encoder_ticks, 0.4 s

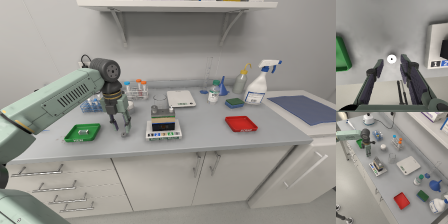R joints -53 107 73 101 69 103 -29, 694 -8 56, 0 -1 -100, -41 -91 1, 41. Torso joints 573. Base. Camera 237 -34 421, 76 -32 -57, -39 -92 0
1446,3269,2874,3194,2833,3217,1720,41,573,0,0,2048

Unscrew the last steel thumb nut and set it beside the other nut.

1488,3284,2830,3160,2816,3267,2163,41,574,0,0,2048
